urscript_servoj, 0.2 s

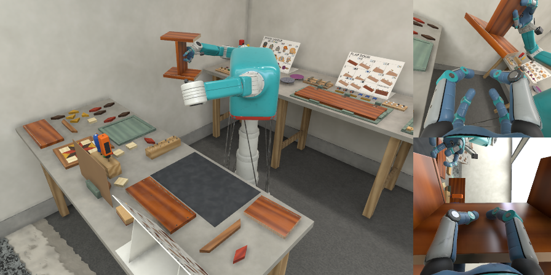R joints 32 72 -19 123 141 -30 -8, 420 -169 447, 28 96 -2, 67 -19 72, 22, tips 0 -17 121, 19 0 121, 0 18 122, -18 0 121. L joints 87 66 -103 143 149 27 102, 342 35 311, 34 -90 -26, -11 -32 94, 41, tips 0 27 123, 27 0 123, 0 -27 123, -27 0 123. Torso joints 537. Base. Camera 123 1591 967, 8 -85 -52, -100 -8 -2
servoj([0.5607, 1.2542, -0.3334, 2.1439, 2.4558, -0.5252, -0.1428]) # right
rq_move(211) # right
set_thumb([0.000, -0.017, 0.121]) # right
set_index([0.019, 0.000, 0.121]) # right
set_middle([0.000, 0.018, 0.122]) # right
set_ring([-0.018, 0.000, 0.121]) # right
servoj([1.5136, 1.1496, -1.7948, 2.4978, 2.6022, 0.4684, 1.7796]) # left
rq_move(172) # left
set_thumb([0.000, 0.027, 0.123]) # left
set_index([0.027, 0.000, 0.123]) # left
set_middle([0.000, -0.027, 0.123]) # left
set_ring([-0.027, 0.000, 0.123]) # left
set_torso([0.537])
set_base([0.000, 0.000, 0.0000])

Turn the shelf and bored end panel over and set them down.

servoj([0.5627, 1.2532, -0.3262, 2.1437, 2.4603, -0.5281, -0.1434]) # right
rq_move(241) # right
set_thumb([0.000, 0.011, 0.100]) # right
set_index([-0.021, 0.001, 0.083]) # right
set_middle([0.000, -0.022, 0.084]) # right
set_ring([0.021, 0.000, 0.085]) # right
servoj([1.8341, 1.0979, -2.0983, 2.5155, 2.4480, 0.5695, 1.8486]) # left
set_index([0.028, 0.000, 0.123]) # left
set_torso([0.535])
set_base([0.000, 0.000, 0.0003])
